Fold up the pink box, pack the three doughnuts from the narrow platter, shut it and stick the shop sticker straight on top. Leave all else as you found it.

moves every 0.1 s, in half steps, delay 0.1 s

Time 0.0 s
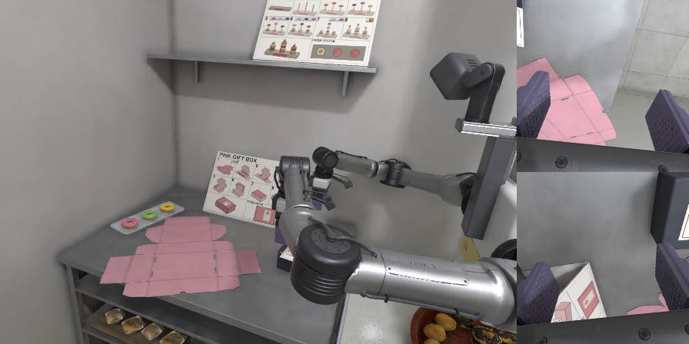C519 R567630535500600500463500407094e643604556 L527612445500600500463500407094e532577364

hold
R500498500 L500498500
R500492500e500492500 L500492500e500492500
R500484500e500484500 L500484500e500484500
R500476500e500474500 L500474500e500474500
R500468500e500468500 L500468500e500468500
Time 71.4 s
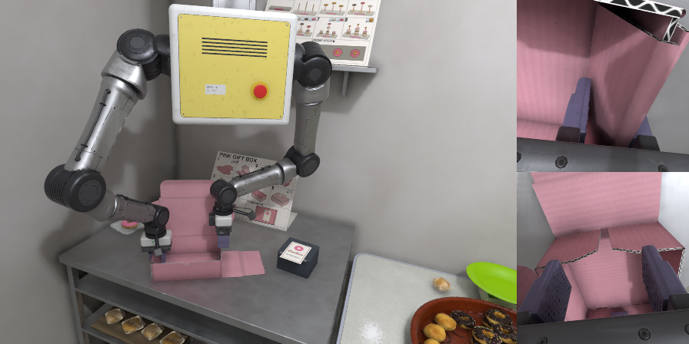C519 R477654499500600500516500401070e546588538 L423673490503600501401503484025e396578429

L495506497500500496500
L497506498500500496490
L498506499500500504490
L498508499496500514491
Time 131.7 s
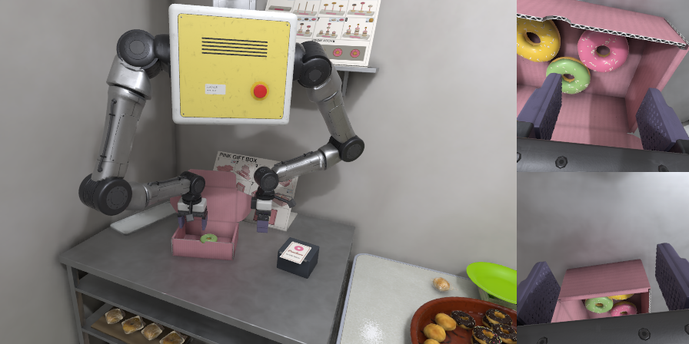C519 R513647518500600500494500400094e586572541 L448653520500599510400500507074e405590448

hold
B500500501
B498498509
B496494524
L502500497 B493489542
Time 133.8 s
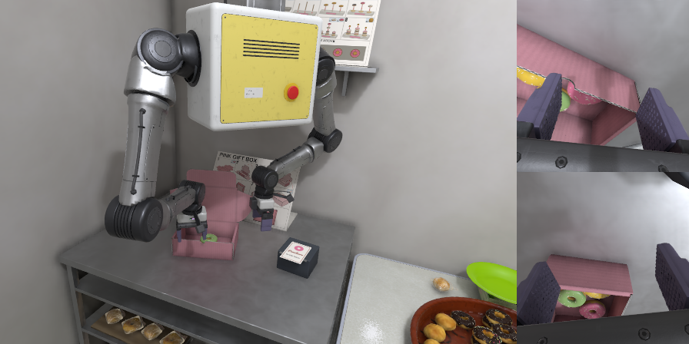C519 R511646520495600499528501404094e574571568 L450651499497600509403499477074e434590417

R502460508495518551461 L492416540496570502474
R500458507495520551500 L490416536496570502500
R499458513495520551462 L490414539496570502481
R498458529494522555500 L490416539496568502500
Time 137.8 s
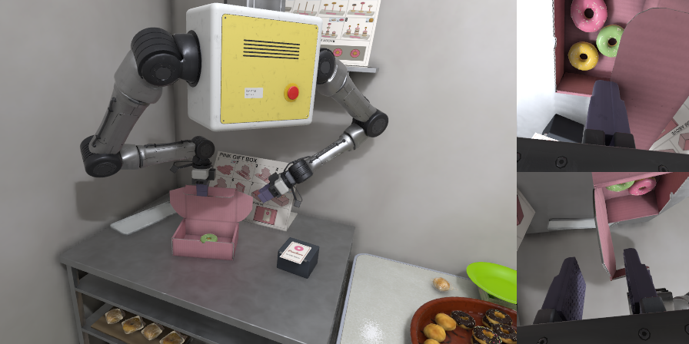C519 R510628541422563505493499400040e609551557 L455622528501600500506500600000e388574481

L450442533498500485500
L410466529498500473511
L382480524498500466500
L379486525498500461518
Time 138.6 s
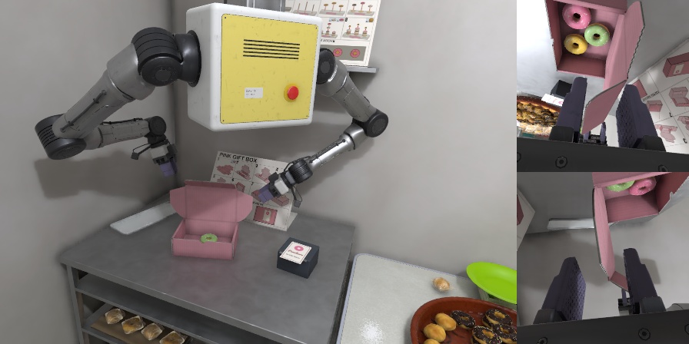C519 R510628541422563505493499400040e609551557 L422608539538593497506500600035e368558467

L470590538493498439500
L484592535493500446500
L495572527496500460500
L502538513498500480500
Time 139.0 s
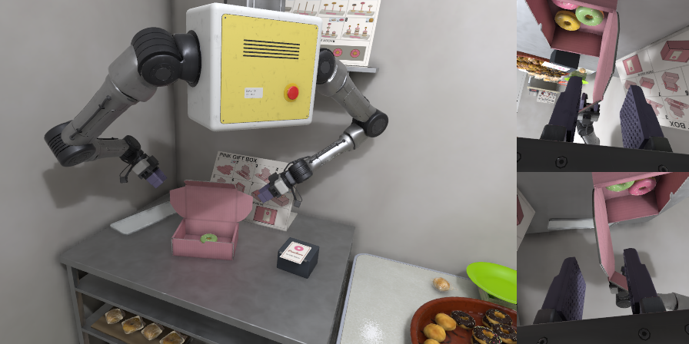C519 R510628541422563505493499400040e609551557 L412624547572570494506502600040e375565472

hold
hold
hold
hold
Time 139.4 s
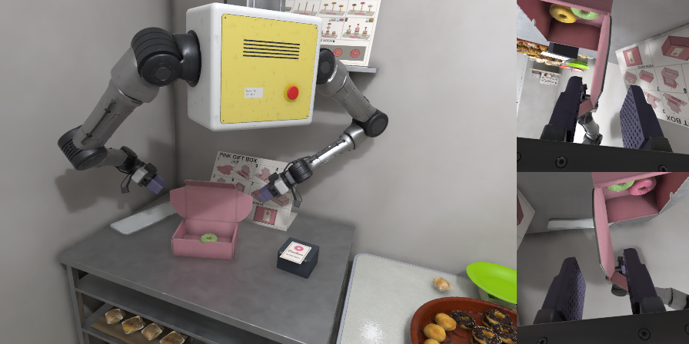C519 R510628541422563505493499400040e609551557 L412628548578563494506502600040e379568475

R475520503 L524520498
R451540508500498500500 L550540495503500499500
R435550510 L565550493
R443546510 L555546494503500499500
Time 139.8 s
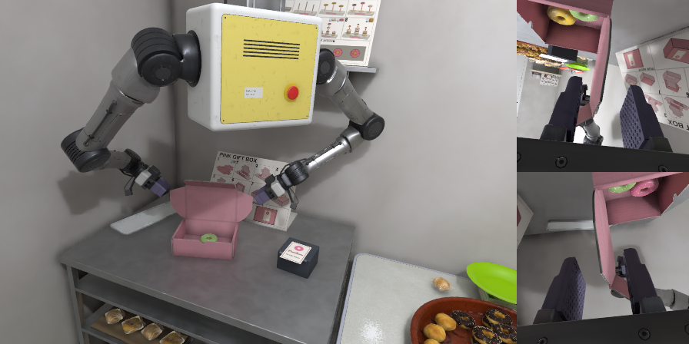C519 R505632542422563505493499400040e605556557 L417632548578563494506502600040e381570476

R462530505 L537530497
R486512501501498498500
R500502500
R501498503500500500487 L499500502500500500487
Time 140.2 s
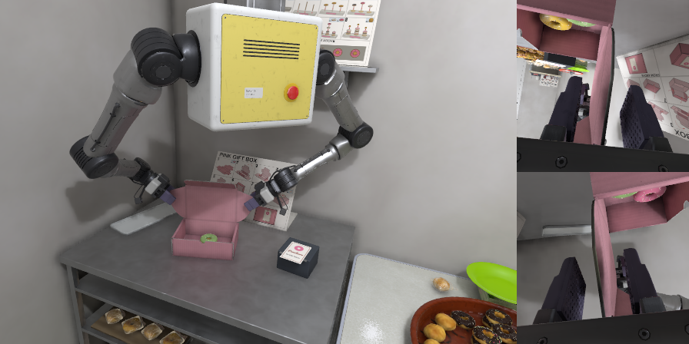C519 R497639543422563504494500400040e598563558 L425639547578563495506500600040e386574476

R500500500
hold
hold
hold
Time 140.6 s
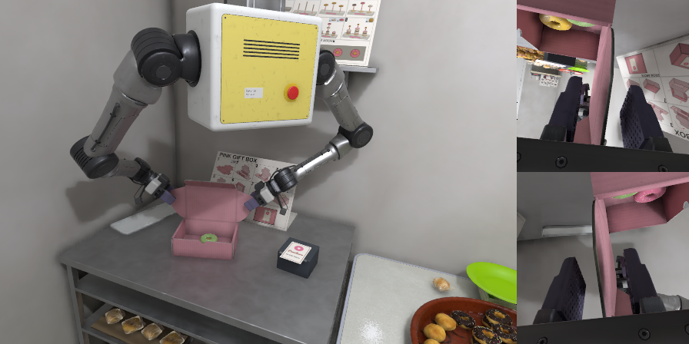C519 R497639543422563504494500400040e598563558 L425639547578563495506501600040e386574476

hold
hold
hold
R500500500500500500486 L500500500500500500487
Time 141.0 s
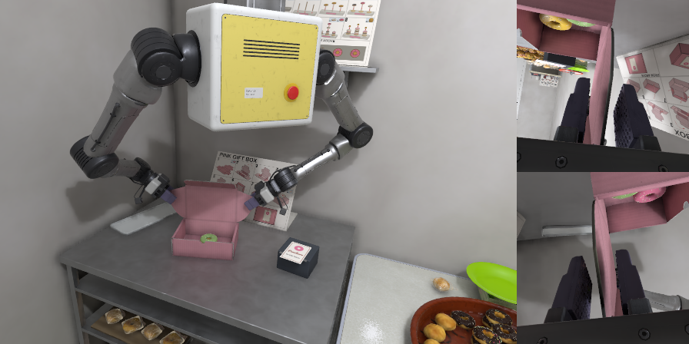C519 R497639543422563504494500400027e598563558 L425639547578563495506500600027e386574476

hold
hold
hold
R500500500500500500487 L501500498500500500486
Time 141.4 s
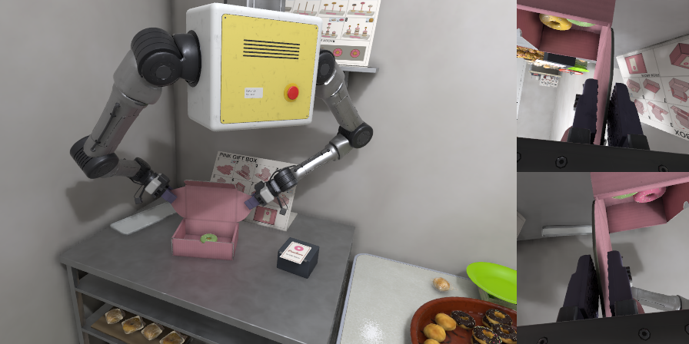C519 R497639543422563504494500400013e598563558 L425639547578563495506500600014e386574476

hold
hold
L500500500
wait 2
R498500492500522500500 L501500491500476500500
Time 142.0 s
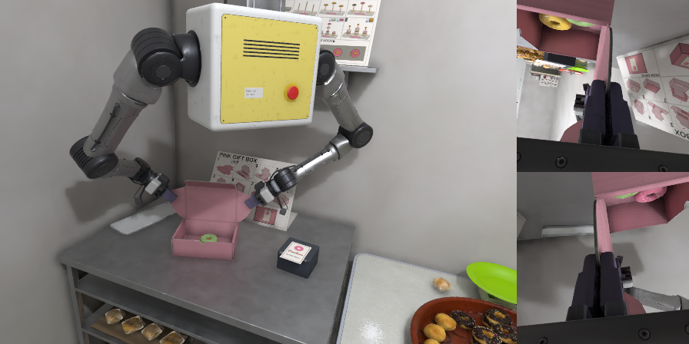C519 R497639543422563504494500400003e598563558 L425639547578563495506500600003e386574476

R496500484500544500500e507534439 L500500484500454500500
R492500471500558500500e500546423 L503502472500442500500
R492500479500560500500 L505502477500442500500
R489500484500560500500 L507500481500442500500
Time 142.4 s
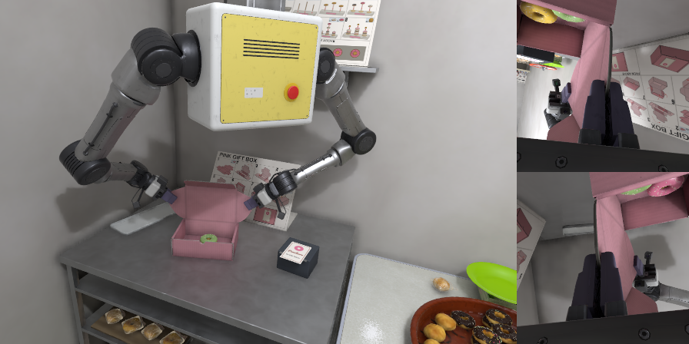C519 R496639540427563527465500406003e598571544 L425639544576563519476500597003e383576459

R487500483500558500500 L510502480500442500500
R485500482500560500500 L511502478500440500500
R484500483500558500500e458550416 L514502481499442502500
R482500487500558500500e448546419 L516502482499442502500
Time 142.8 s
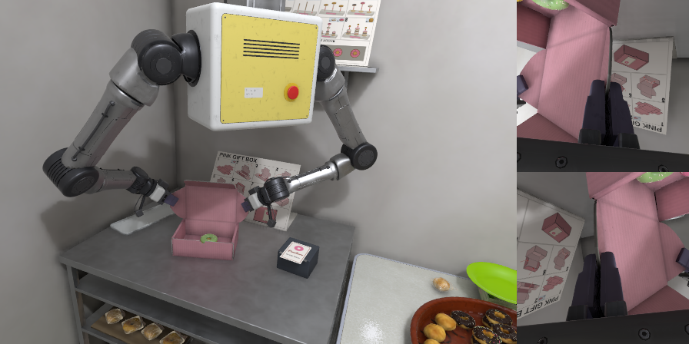C519 R494639536442563551434500425003e595578531 L427639541564563544443500582003e384576447

R481500489500558500500e441544420 L517502484500444500500
R480500490500558500500e435540418 L520500486501444498500
R479500492500558500500e429536421 L522500490501444498500
R479502492504556500500e422530424 L524502491507442497500
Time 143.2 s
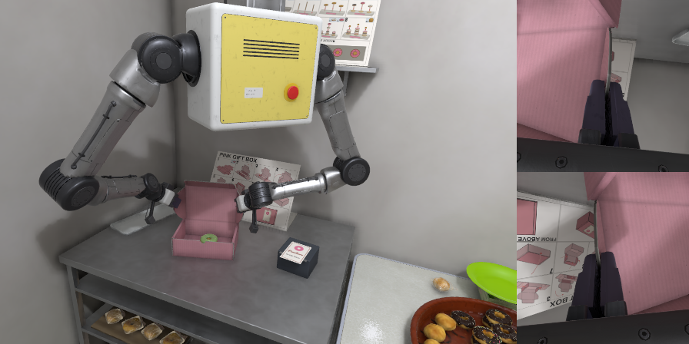C519 R491639534467563570409500457003e584587514 L429639537541564565415500553003e392580433

R477504491509554501500e416526430 L522504487512444496500
R478510482518550502500e413520435 L518510478520448494500
R479514478528544503500e414516445 L514514473530456493500
R484522472541528502500e422510462 L509522470543472491500
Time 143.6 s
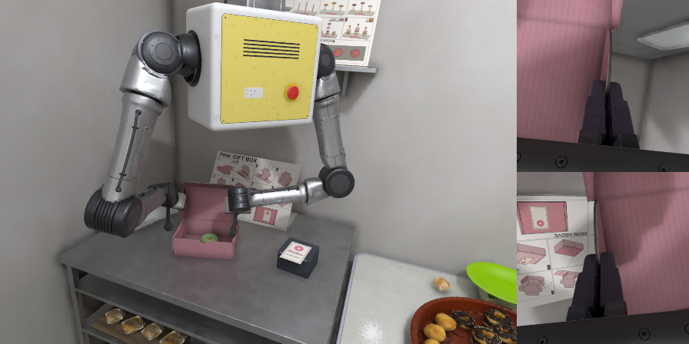C519 R487640531497557582400501495003e567593499 L434639535513558580401499517003e425589419

R491528469549514500500e432508477 L504528467552486492500
R494534468553504497500e430506488 L499534467555494494500
R494534471551502496500 L497534470551498496500
R497522482533500496500 L498522480533500499500
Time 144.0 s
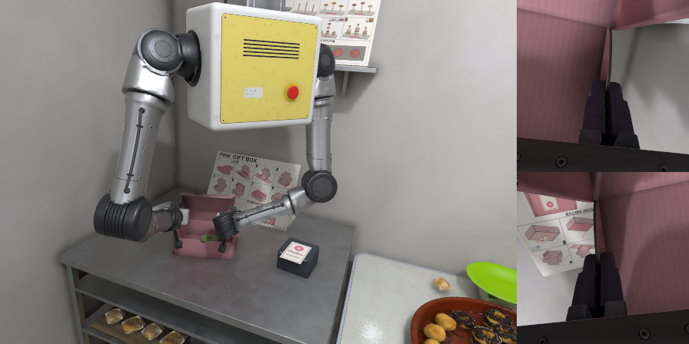C519 R485645525508527596400499509003e552594493 L435645529503527596400502502003e428588415

hold
R500500500500500500500 L503502499500500500500
R500500500 L502502501500500500500
hold
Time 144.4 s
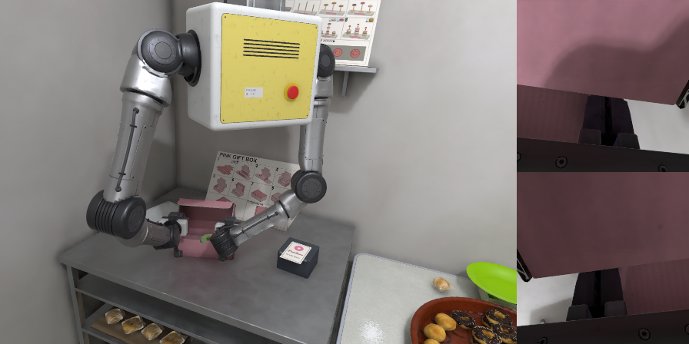C519 R485648523508513599400498509003e546595493 L435647526503513599400502503003e424589418

R500500500
L500500500500500500510
hold
hold
hold
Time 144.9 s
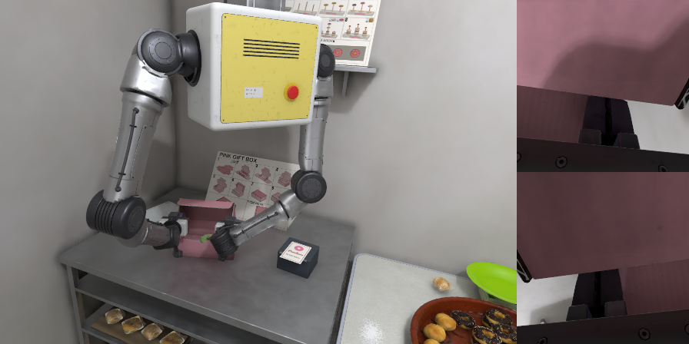C519 R485648523509512599400498509003e546595493 L434648526503512599400502503006e424589419

L500500500500500500507
hold
L499500495500502500504
L491494464499510506500
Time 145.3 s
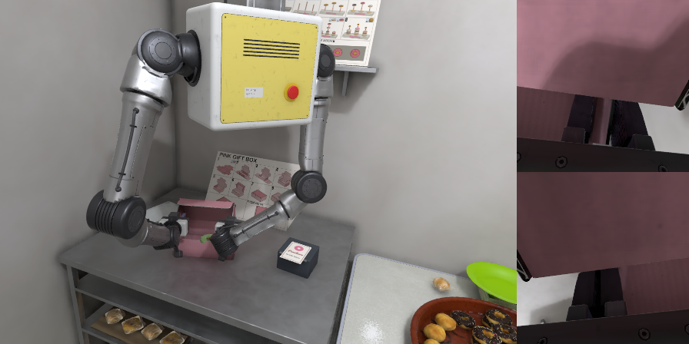C519 R485648523508513599400498509003e546595493 L435648526503512599400502503020e424589419

L479486438497520512507
L465474446481534519500
L457462478467542524507
L453452504457546528500
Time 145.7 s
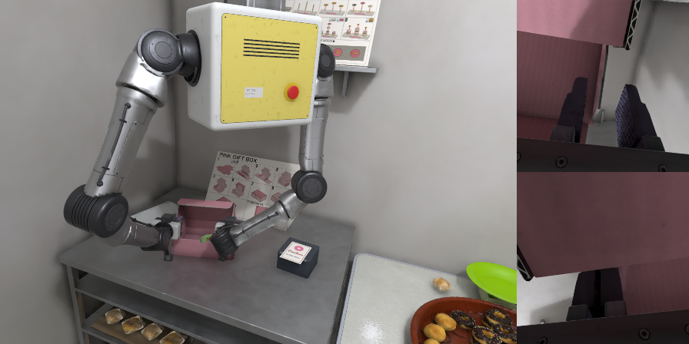C519 R485648523508513599400499509003e546595493 L431645517515518597401495516031e412583412

L454454510457544528507
L457460509462538524500
L465468507468532518500
L472474504472528516500
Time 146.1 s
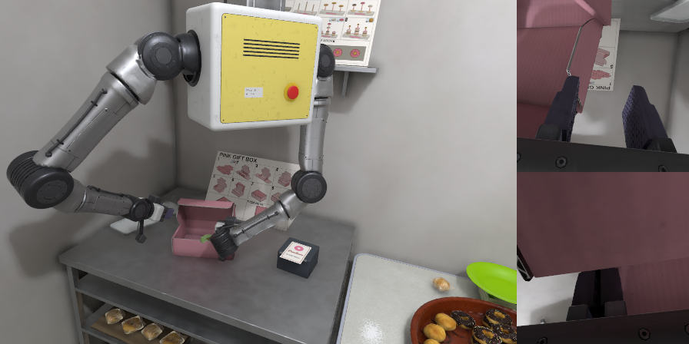C519 R485648523509513599400498509003e546595493 L422636518536549580413487547045e382567419

L475474506473526517506e416424580
L482474506471528517500e432430580
L490474505470530519500e446438577
L496474507467534520506e459450575
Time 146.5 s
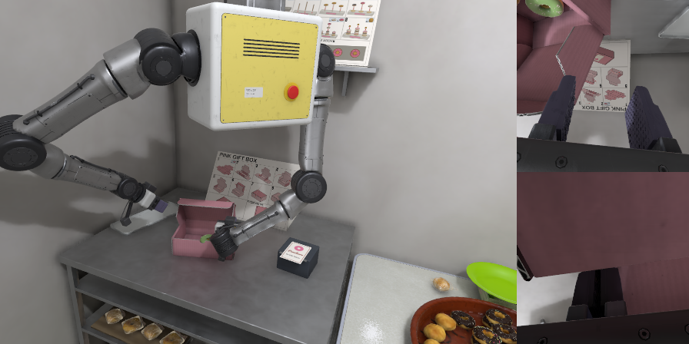C519 R485648523508513599400498509003e546595493 L417631519542567561425489565051e364552434

L514470511463540522500e474466585
L533466515458548523505
L548466518456552527500
L557468518455552528506
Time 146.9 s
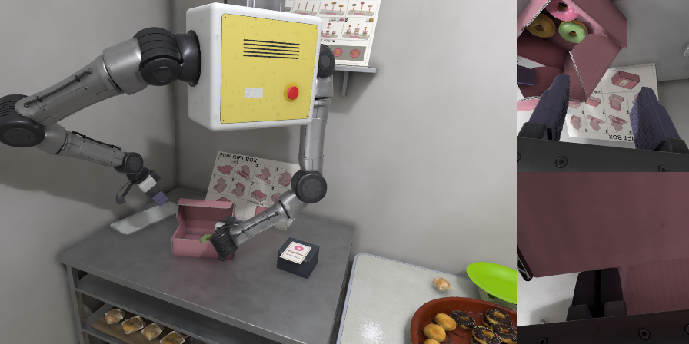C519 R485648523508513599400498509003e546595493 L419625520543585529446498584062e357544450

L561468519455552528500
L562470517456552527506
L568476518457550528500
L580490518457550528500
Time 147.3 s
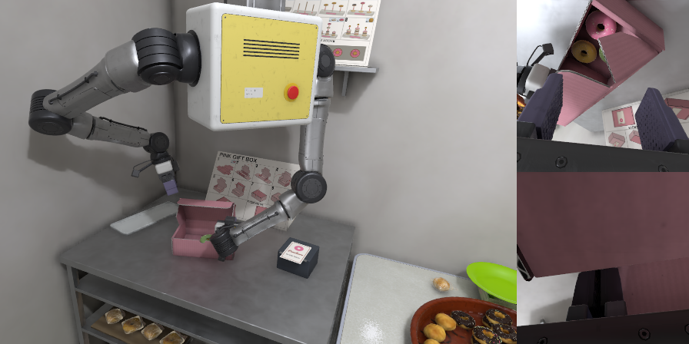C519 R485648523508513599400498509003e546595493 L430619524529595487477520595074e362544478

L597516517461546525500
L601538510467538520500
L582552496477524514500
L551556486489514510500e570536536
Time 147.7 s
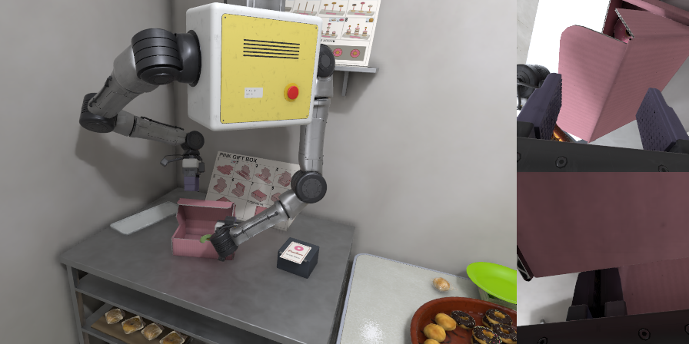C519 R485648523508513599400499509003e546595493 L448621527504590457501543590074e382549507

L520554479502506504500e530526504
L505550484514502499490
L500546500522500499500
L502538513522500499500
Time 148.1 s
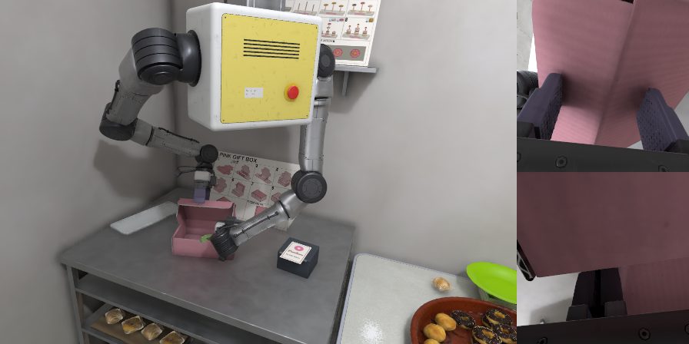C519 R485648523509512599400499509003e546595493 L455633524497590457505543590074e391556509

L501524510513500498500
L499514502
L499508497501500498500
L499506497
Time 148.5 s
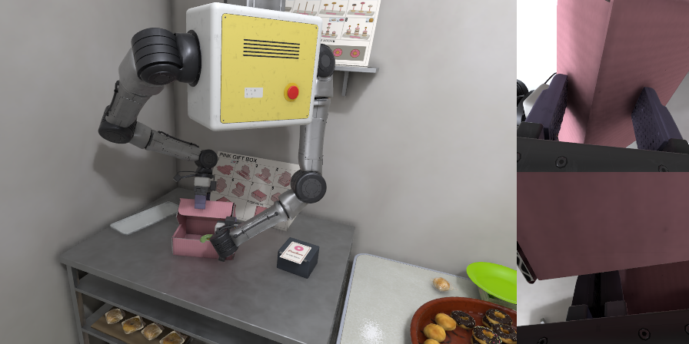C519 R485648523509512599400499509003e546595493 L455636526498593464506536593064e391557509

hold
hold
R498498499499500502510
hold
hold
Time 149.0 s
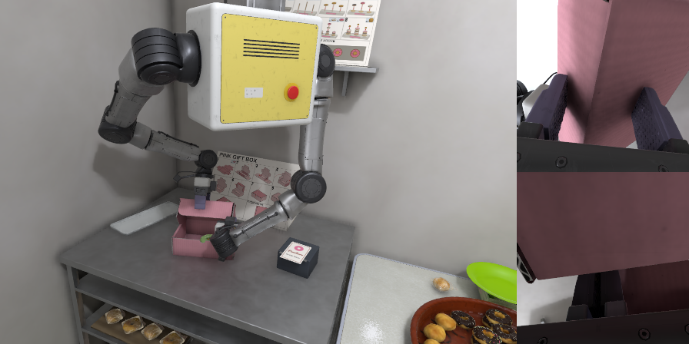C519 R485648523509512599400498509003e546595493 L455636526498593465506535593064e391557509

hold
R502502501500500500507
hold
R500498488501498498504
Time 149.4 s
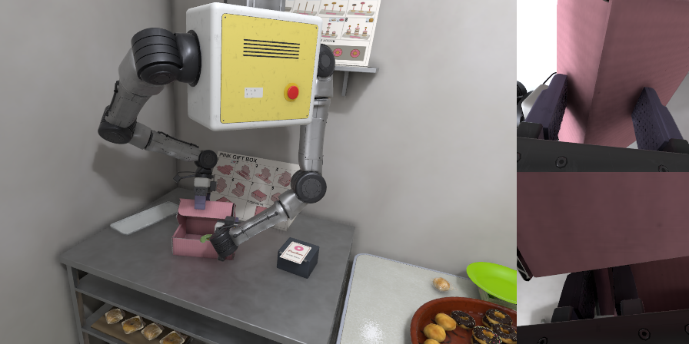C519 R485648523509512599400498509020e546595493 L455637526498594465506535593065e391557509

R501494452499494497500
R504490416499490495500e511486448
R507488401500488493500e510482434
R506488413500490493500
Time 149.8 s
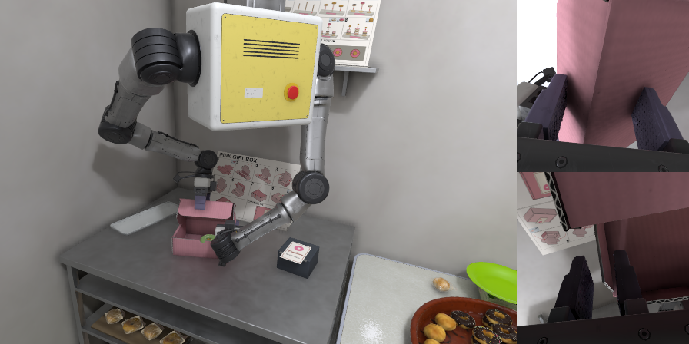C519 R485646512504513599400501504024e547594488 L455637526498594465506535593065e391557509

R502494450499494497500
R500498484
hold
hold
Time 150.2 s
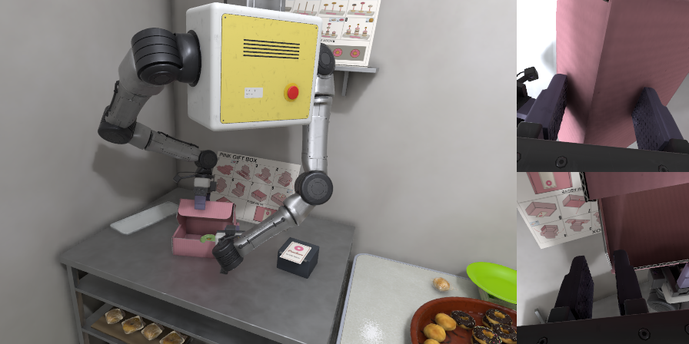C519 R486645503501513599400503500024e548591480 L455637525498594465506535593065e391557509

hold
L501516494510498499500
L503530488522496499490
L502536482532496498500
L500534484537498497492
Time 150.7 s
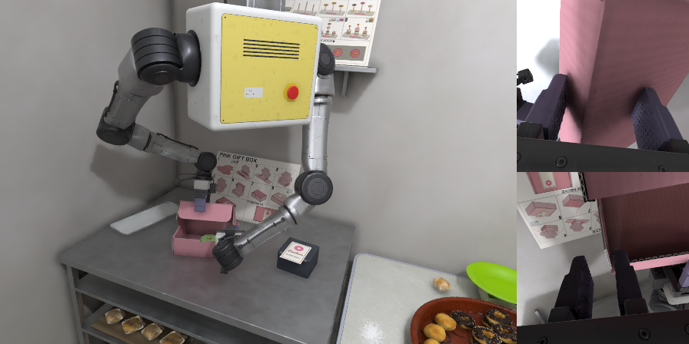C519 R486645503501513599400502500024e548591480 L455639524498596471505529596065e390558507

L499534483537498497500
L499532483537498497500
L498534480536500499496
L499534483536500499500
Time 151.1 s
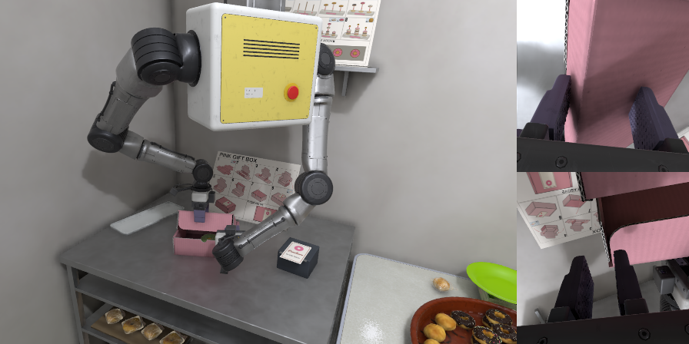C519 R486645503501513599400503501024e548591480 L455645521500600497504503600059e386562498

L499534486532500498500
L499530486527500498510
L499520490517500499500
hold
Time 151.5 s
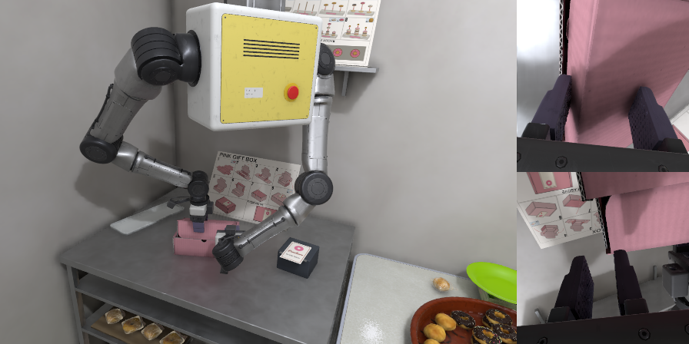C519 R486645503501513599400503501024e548591480 L455652518501598521505479598058e385568489

L499502502500498500497
hold
L500500500500500500500
hold
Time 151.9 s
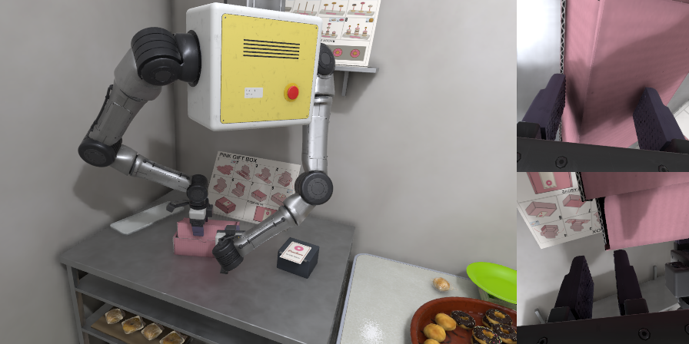C519 R486645503501513599400503501024e548591480 L455653518501597524504476597063e386569487

hold
hold
L499508490487500499509e502494515
L499514483474500500516
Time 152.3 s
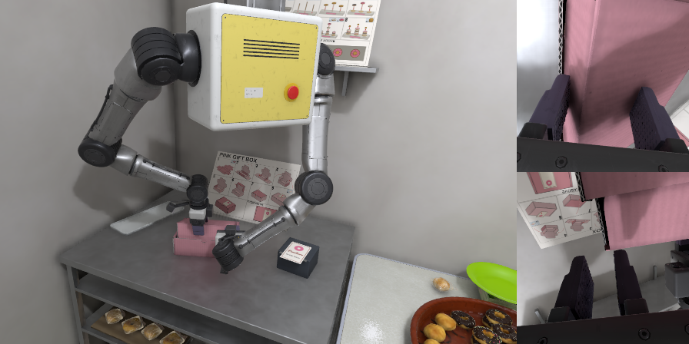C519 R486645503501513599400503501024e548591480 L455653518501597524504476597061e385569487

L498522480470500503500
R502498501498496496496 L498530480473500502500
R512496514483482485500 L500532488478500501500
R523494531470468472500 L501530498486500501500
